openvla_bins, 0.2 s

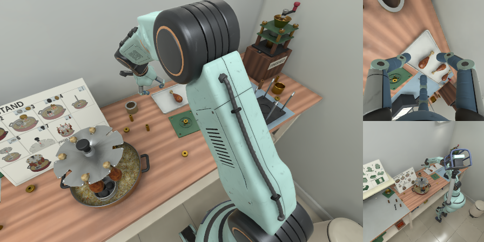R -137 -165 778, 11 20 97, 56 -82 10, 62, tips 0 -39 147, 34 20 146, -34 19 147. Base. Head -32 52. Camera 670, 0 -62 -79

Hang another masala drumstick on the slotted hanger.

152 117 154 123 125 133 111 128 128 128 128 128 128 128 128 128 128 128 128 128 128
